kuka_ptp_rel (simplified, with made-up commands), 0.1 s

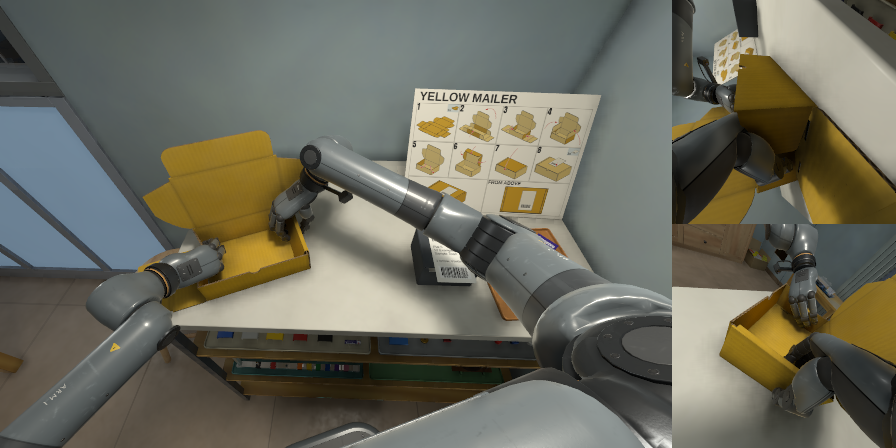R joints 44 33 -41 83 82 -74 -54, 581 -57 27, 1 1 -100, -6 100 1, 21, tips 17 31 122, 25 69 124, 6 69 124, -15 69 120. L joints 7 50 -39 115 26 -24 -47, 570 150 24, 80 6 -60, -9 100 -2, 0, tips 16 -40 122, 24 -54 125, 6 -53 124, -13 -52 120. Torso joints 691. Base. Head -17 50. Camera 122 -22 591, 62 -19 -77, -29 -96 0

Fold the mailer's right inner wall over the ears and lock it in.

R: GRIP(4.8)
R: SET_thumb({thumb_x 0.0, thumb_y 3.1, thumb_z -0.4})
R: SET_index({index_x -1.1, index_y -1.7, index_z 0.3})
R: SET_middle({middle_x 0.0, middle_y -0.9, middle_z 0.1})
